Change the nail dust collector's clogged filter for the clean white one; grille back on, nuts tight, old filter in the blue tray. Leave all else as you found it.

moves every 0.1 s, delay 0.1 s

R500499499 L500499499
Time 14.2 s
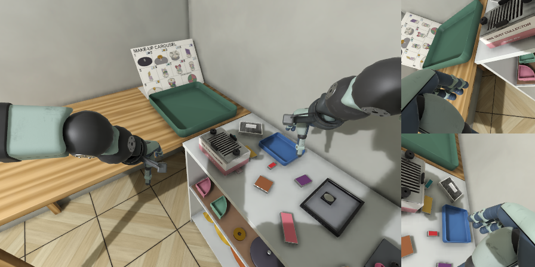C541 R561581339500600500516500599080t513490603i518589604m503590605r489590602e588520255 L467603334501600500486500401081t513510603i518411604m503411605r489410602e410526278

B502502498
B507509491
B514517482
B522526473
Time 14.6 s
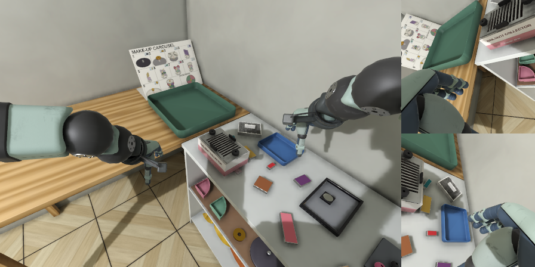C540 R561581339500600500516500599080t513490603i518589604m503590605r489590602e587520256 L467602335500600500486500401081t513510603i518411604m503411605r489410602e410526279

B529534466
B534541459
B539546454
B543549450
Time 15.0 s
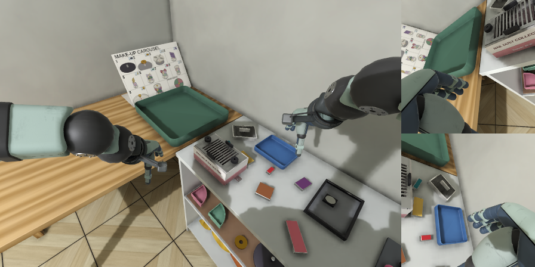C540 R561581339500600500516500599080t513490603i518589604m503590605r489590602e589520255 L467603335501600500486500401081t513510603i518411604m503411605r489410602e411526274

B545551447
B545551446
B546552445
B543549449
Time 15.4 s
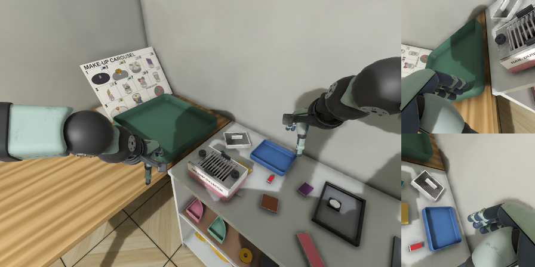C541 R561581339500600500516500599080t513490603i518589604m503590605r489590602e590520254 L467603335501600500486500401081t513510603i518411604m503411605r489410602e412526274

B540546452
L501499498 B535541457
B530535464
B524528471
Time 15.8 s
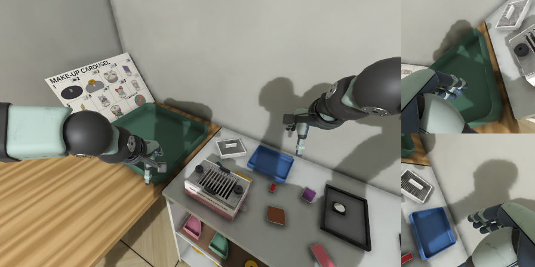C541 R562581338500600500516500599080t513490603i518589604m503590605r489590602e590520253 L467603334501600500486500401081t513510603i518411604m503411605r489410602e412526274

B517520479
B509511488
hold
hold
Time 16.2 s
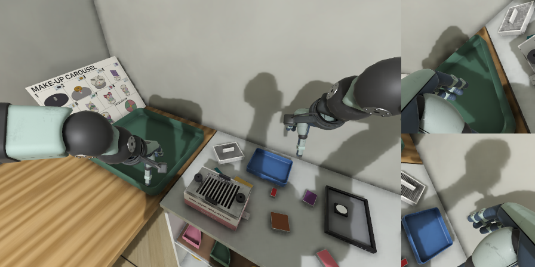C541 R562581338500600500516500599080t513490603i518589604m503590605r489590602e589520253 L467603334501600500486500401081t513510603i518411604m503411605r489410602e411526276

hold
hold
hold
hold
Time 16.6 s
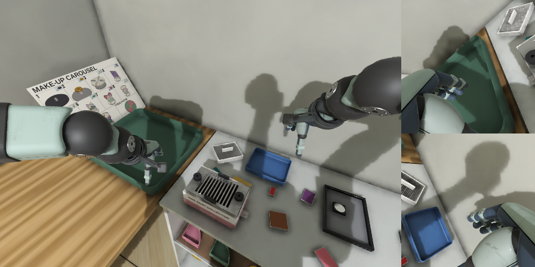C540 R561581339500600500516500599080t513490603i518589604m503590605r489590602e588520255 L467602335501600500486500401081t513510603i518411604m503411605r489410602e410526278

hold
hold
hold
Lr500501500
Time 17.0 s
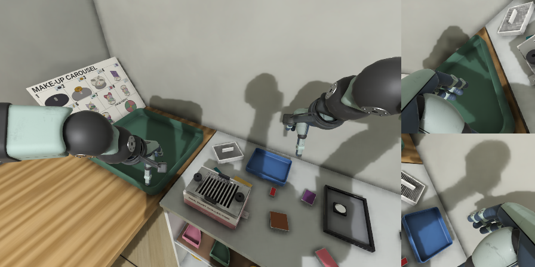C541 R561581339500600500516500599080t513490603i518589604m503590605r489590602e588520255 L467603334501600500486500401081t513510603i518411604m503411605r489410602e410526278

Li501500500r500515501
Li502500500m501500500r500540492
Lm502500500r502553468
Lr502539454
Lr502517463
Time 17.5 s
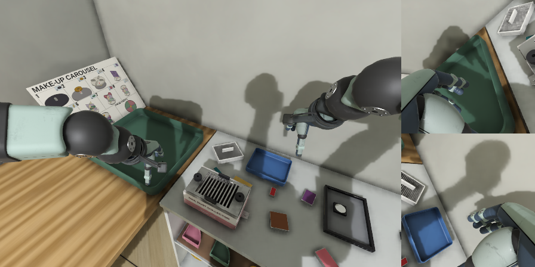C541 R561581339500600500516500599080t513490603i518589604m503590605r489590602e588520255 L467603334501600500486500401081t513510603i519411604m504411605r490450594e410526278

hold
Lr500500494
Lr500500498
Rr500499500
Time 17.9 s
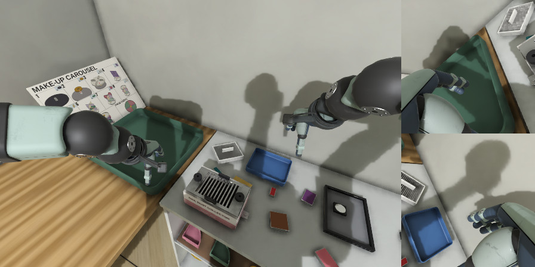C541 R561581339500600500516500599080t513490603i518589604m503590605r489590602e588520255 L467603334501600500486500401081t513511603i520411604m505411605r491467557e410526278

Ri501500500m501500500r500485501
Ri502500500r501459492
Rm502500500r502447467
Rr502462457
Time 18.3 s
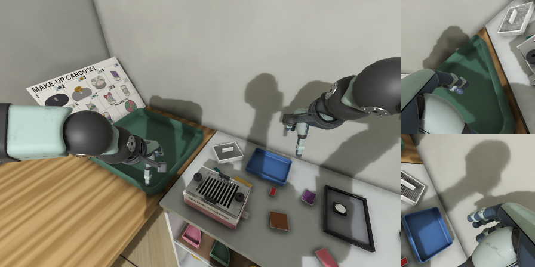C541 R561581339500600500516500599080t513490603i519589604m504590605r490561600e588520255 L467603334501600500486500401081t513511603i520411604m505411605r491466556e410526278

Rr502484465
hold
Rr500499494
R499500499t500501500i500496501m500499500r500500496 L501500499t500499500i500504501m500501500
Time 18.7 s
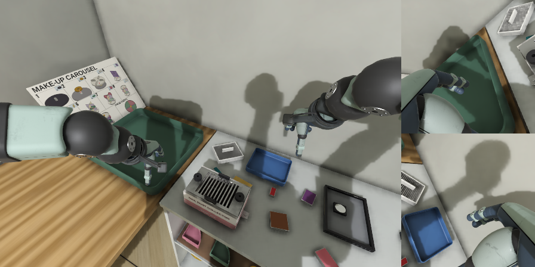C541 R561581339500600500516500599080t513489603i520589604m505590605r492534559e588520255 L467603334501600500486500401081t513511603i520411604m505411605r491466556e410526278

R495504496t500504501i500493501m500495500 L505501500500503500500t500495501i500508501m500505500
R490510493500501500500t500508501i500490501m500492500 L510502501500506500500t500492501i500510501m500508500
R482517489500502500500t500510501i500489500m500490500 L517505502500511500500t500490501i500510500m500510500
R475524485500503500500t500511500i500489500m500489500 L524507503500514500500t500489500i500510500m500511500
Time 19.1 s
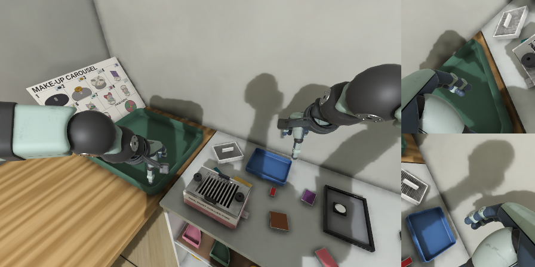C541 R558584337500600500517500599074t513495604i520580606m505584605r492534556e588520255 L470603335501600500480500402073t513505604i520420606m505417605r491466556e411526279

R469530482500503500500t500511500i500489500m500489500 L531509504500518500500t500489500i500511500m500511500
R465534480500503500500t500511500i500496500m500489500 L536510505500521500500t500489500i500505500m500511500
R462536478500504500500t500506500i500496500m500495500 L539511506500523500500t500494500i500504500m500505500
R463536478500504500500t500505500i500497500m500495500 L538510506500523500500t500495500i500503500m500505500
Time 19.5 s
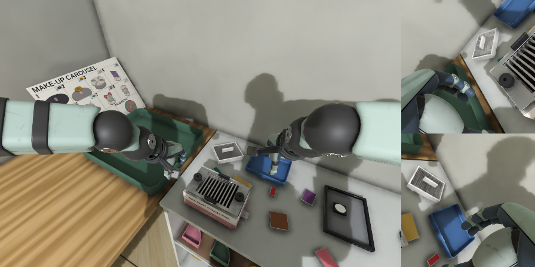C541 R545597330500600500521500598049t513508605i520569606m505570605r492534556e582520260 L483607337500600500455500411049t513492604i520431605m505430605r491466556e416529285

R467532480500503501500t500513499i500493499m500494499r500500499 L533509504500520500500t500487499i500507499m500506499r500500499
R473526483500502501500t499500500i500499500m500499500r499500500 L526507503500516499500t499500500i500501500m500501500r500499500
R480519487500502500500t500505500i500497500m500497500 L519504502501511499500t500501500m500501500
R487512491t500496500i500502500m500501500 L513503501501507500500m500499500
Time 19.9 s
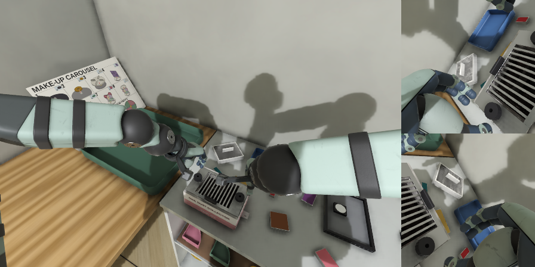C541 R534608324500600500525500597036t513516604i520564605m505566605r492534555e570520267 L495611339500600500434499425036t513484604i520436605m505434605r491466555e423532292

R493506495500501500500 L507501499500504500500
Rm500501500r501500500 L503500499r500501500
hold
hold
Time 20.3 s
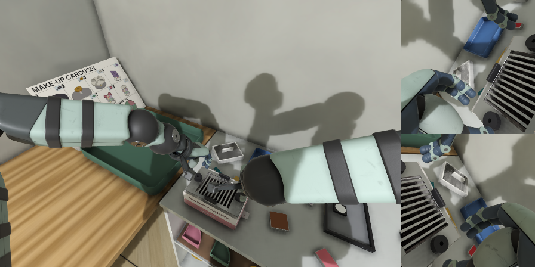C541 R530612322500600500526499597041t513512604i520566605m505567605r491534556e565521270 L498612340500600500429500430042t513488604i520433605m505433605r491466556e425533293

hold
hold
L500499498
R501499498
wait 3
R500501500500503500500t500502500i500498500m500497500 L500501500500507500500t500497500i500503500m500502500
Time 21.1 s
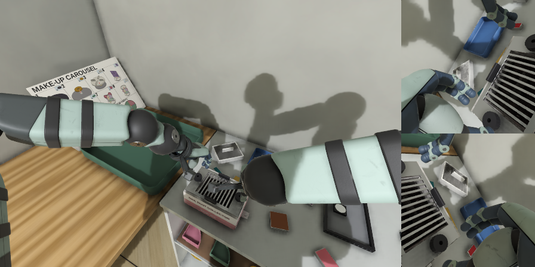C541 R530612322500600500526500597042t512512604i520566605m505567605r492534556e565521269 L498612340500600500429500430042t513488604i520433605m505433605r491467556e425533293

R499504501500506500500t500506500r500500499 L500503500500515500500t500494500
R499507502500510500500t500502500i500499500m500499500r499500500 L499506502500525500500t500499500i500501500m500501500e490516508
R499510503500512500500t500504500i500498500m500498500 L498509504500533500500t500496500i500502500m500502500
R499512504500515500500t500499500i500499500m500500501 L498511504500541500500t500501500i500501500m500501500
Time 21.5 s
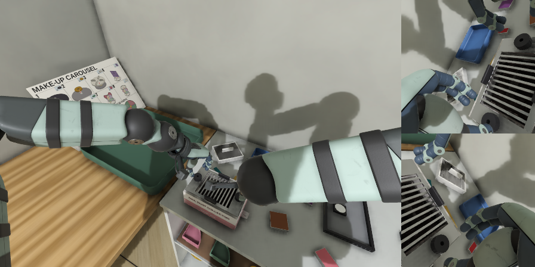C541 R530613322500600500534500594036t513516604i520565605m505564605r492534555e561521271 L498613341500600500417500445037t513484604i520435606m505435605r491467556e422536295

R499513504500516500500m500500501 L499512504500546500500
R499513503500516500500m500501500r501500500 L500512504500545499500
R500513502500514500500e485514514 L500511503500540499500
R501513500500510500500 L500512501500534500500
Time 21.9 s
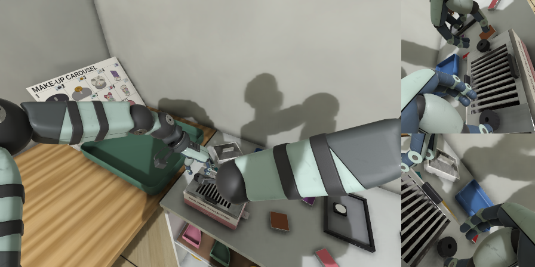C541 R529619324500600500553500585036t512515604i520564605m505564606r491534556e553525276 L497618343500600500400500503036t513485604i520436606m505436605r491467556e426542300

R501512499500507500500 L500514500500529500500
R501509499500505500500 L501513499500522500500
R500507499500504500500t500502500i500499500m500498500 L500510498500515500500t500498500i500502500m500501501
Rt500505500i500495500m500495500 L500505498500508500500t500495500i500506500m500504501
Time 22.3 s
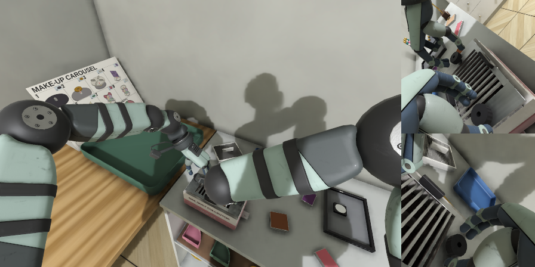C541 R529624324500600500563500578037t512515604i520564605m505565605r492534555e549529279 L497624343500600500410500544037t513485604i520436606m505436605r491467556e436546305

R500501498t500508500i500492500m500491500 L501502499t500492500i500509500m500508500
Rt500510500i500490500m500489500 Lt500490500i500506500m500510500
Rt500502500i501500500m500499500 Lt500496500i500506500m500506500
Rt501506498i500498499m500497498r500500498 Lt500499500i500502500
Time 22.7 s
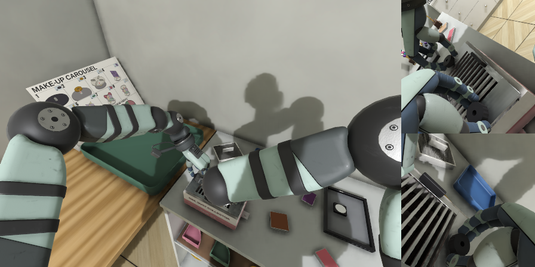C541 R529625325500600500565500576024t513522604i520558605m505559606r492534555e548530280 L497626343500600500414500550024t513480605i520444606m505443605r491467556e438547306

R499500498500498501500t502514495i499495498m500494496 L500499498500499500500t500491498i500505499m500503498r500500499
R500500498500491501500t502518494i498492498m500491496r500500497 L500499498500491500500t501482494i499508497m500507496r500500497
R500499499500483500500t501515495i499492498m500490496 L500499498500482501500t502476491i499511496m500509495
R500499499500474500500t501514496i499490498m500489497r500500498 L500499498500474500500t502477492
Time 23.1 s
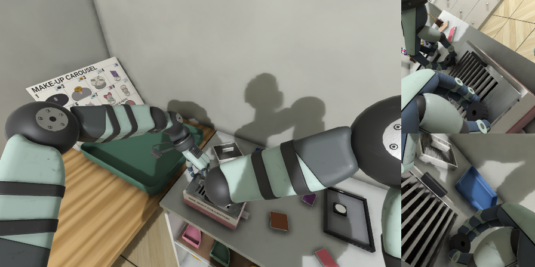C541 R529625324500600500561501580020t513526603i520558605m505559605r492534553e550530280 L497626343500600500411500546021t513479605i520446605m505445605r491467554e437547305

R500499499501468500500t500510497i500492498m499491498r500500498 L501499498501469500500i498511497m499511496r500500498
R501499498501465501500t500511497i499493499r500500498 L501498498501465500500t504478493r500500498e475500493
R501499498500463501500t500514496i499493498r500500498 L501498499500463500500i498510497r500500498
R500499499500466501500t500512496i499494498r500500498 L500499499500466500500t505477492r500500498
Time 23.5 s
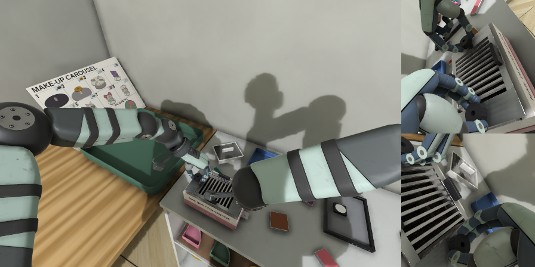C541 R529625324500600500522500597020t513525604i520557605m505558605r492534551e562528278 L497626343500600500400500505019t511478604i520447605m505445605r491466552e427546303

R500499499500472500500r500500498 L500499499500473500500
R500498499501483500500e525509497 L500499498501484500500r500499498
Rm501493498r500501498
L499499499500499500500
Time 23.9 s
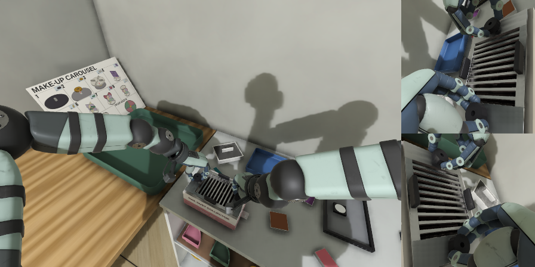C541 R529625324500600500485500599020t513524604i520557605m504557605r492534549e578531275 L497626343500600500405500468019t511478604i520447605m505445605r491466550e422545300

Rt500515496i499493499m500492497 Lt505478492r500499498
Rt500512497i499495499m500493498 Lt504483495i499508497m500509497r500499499
R500499500t500504499i500498499m500498499 L500499499t501494499i500503499m500503499r500500501
Rt500499500i500500499m500501500 L501499499t499500500i499500500m500499500r500501501
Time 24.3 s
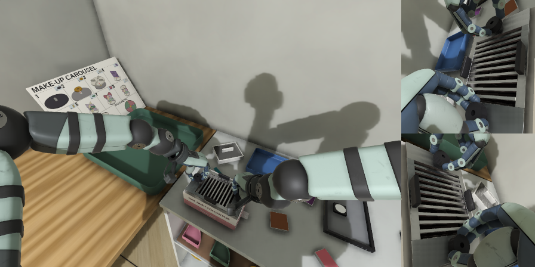C541 R529625324500600500483500599020t513524604i520556605m505557605r492535547e579531275 L497626343500600500406500466019t512477604i520446605m505445605r491465548e422545300

R500499501i500501500 L502499499t499501500i499500500
R500499503i500502500m500501500 L503499500i500499500m500499500
R499500505t500500499m500502500 L506499501t500500499m500499500
R500500508t500499499i500504500m500504500 L509499501t500502500i500497500m500497500
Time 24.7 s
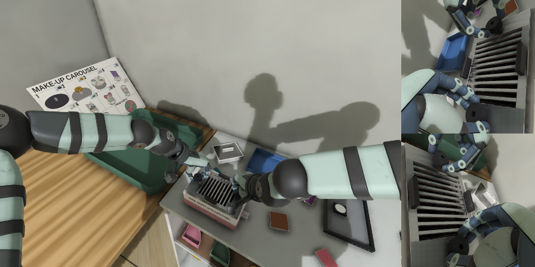C541 R529625325500600500483500598024t513520604i520557605m505558605r492535547e579531275 L498626344500600500406500466023t511480605i519445606m505444605r491466549e423545301

R506500510t500498500i500505501m500505500r500499503 L512499496t501504500i500492500m500494500r500500502
R512500513t501500500r500499505 L515499492t502502500i500492500m500494500r500500504
R510500516t499503500 L519499495r500501505
R502500518500500500500t499507499i500501500r500500505 L519499502t502496499r500500504
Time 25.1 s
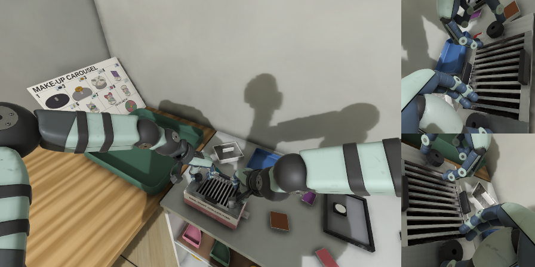C540 R531625329500600500483500598041t514509605i520562605m505563605r492534550e580532276 L502626343500600500406500466038t511490605i520439606m505438605r491466550e426545302

R491500516t500510499 L513500511t501496499r500500503
R483499509t502510500r500500503 L504500516t500496500
R479499498t505509500 L494500516m501499500
R481500488 L486499513t497500500r500500501
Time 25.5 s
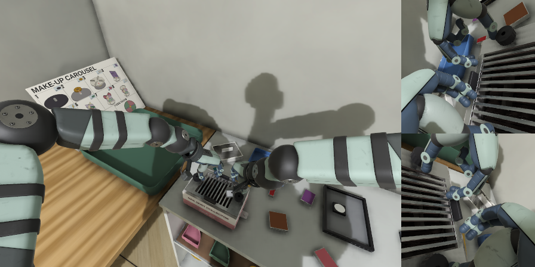C541 R530625335500600500483500598038t508513604i520563605m505564605r492534554e576534278 L507625345500600500406500466036t515486604i520436606m505437605r491466554e430545304

R490500483t506500500i500501500 L481500507i499496500
R500500482t503497501 L480501497t495506501
R509499484t501495501 L484501487t497510501
R516500488t498493501 L491501480t500513502e488500496
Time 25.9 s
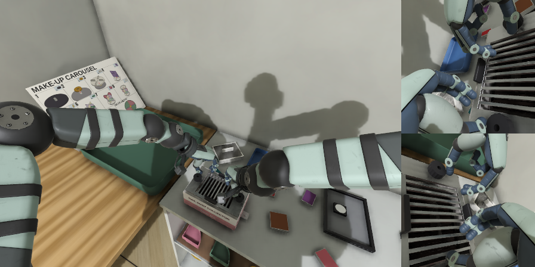C541 R525625330500600500483500598028t516522603i520563605m505564605r492534555e574532277 L502625349501600501406501466027t511476603i520436605m506436605r491466556e428545302

R519500498t496492501 L502501478t504513502e495501499
R520500507t492492501 L512500481t508509501
R515500515t489496500 L519500492t507503501
R506500520t488503499e501509506 L519501502t505500500
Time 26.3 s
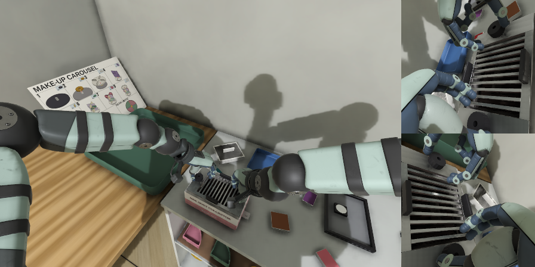C541 R530625328500600500482500598038t521513605i520564605m505564605r492534555e580532276 L501625343501600500406501466042t509490605i520436605m506436605r491466556e427545302

R493500518t491508499 L513501512t501495500
R483499510t497509499 L504500516t499493500
R480499498t501507500 L494499516t496493499
R481499490t506506500 L486499514t494495499
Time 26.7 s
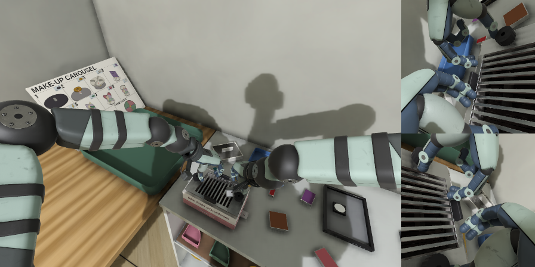C541 R529625335500600500483500598039t504512604i520564605m505564605r492534555e576534278 L507625346500600500406500466038t518488605i520437605m506437605r491466556e430545304

R488499483t510502501 L480500509t493499500
R496499480t512495502 L479501497t493503500
R507500481t509490503 L484500486t496506501
R515500485t507485503 L492499479t499509501
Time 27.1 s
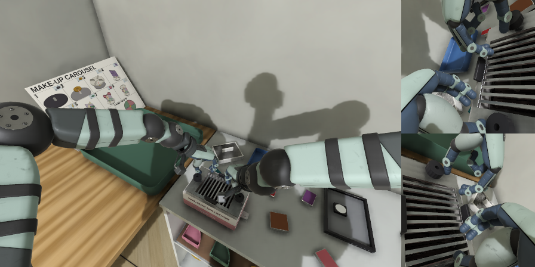C541 R525624330500600500482499598022t510528601i520564605m505564605r492534555e574532277 L502625349501600500406501466028t510477603i520436605m506436605r491466556e428545302

R521501495t502483503 L503499478t503509501
R521502506t496484502 L513499482t508506501
R515502515t493488501 L519499492t509501501
R506501519t489496500 L520500502t508497501
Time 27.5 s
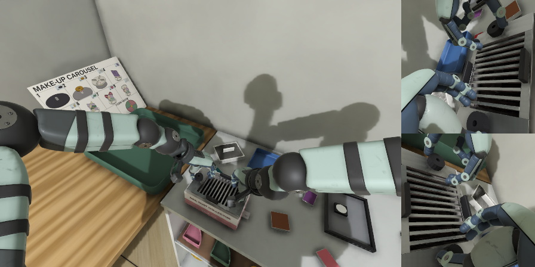C540 R531624329500600500482500598040t524511605i520564605m505564605r492534555e581532276 L502625343500600500406500466042t507491604i520436605m506436605r491466556e427544302

R495501517t490505500 L513500512t504495500
R486500511t491513500 L505500517t502495500
R480499502t497517500 L495500517t500496500
R480499492t505519500 L486500513t498498500
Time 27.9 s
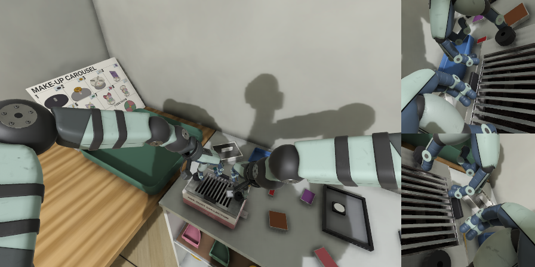C540 R529624335500600499482501598052t505499603i520564605m505564605r492534555e576533278 L507625346500600500406500466037t516486605i520437605m506436605r491466556e431545304

R485499485t513518501 L480499508t497499500
R491499482t520515502e501498498 L478500497t495503500
R499498482t525511502e508500497 L482500486t495507501
R504499484t527506502 L486501480t498512501e487500496
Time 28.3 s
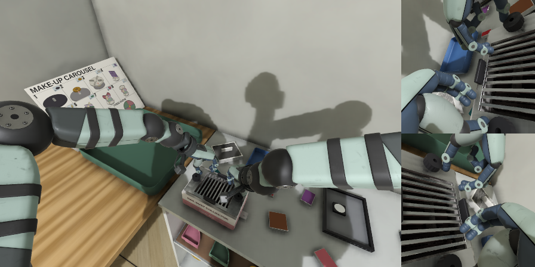C541 R526624330501600500482500598033t494518601i520564605m505564605r492534555e574532277 L501624349500600500406500466027t514475603i520436605m506436605r491466556e427545302

R503500484t528501502 L487502480t502515502e488502497
R498500483t528498501 L486503483t508518503
R495500488t525500500 L491502487t514515502
Rt510500500 L496500496t508504501
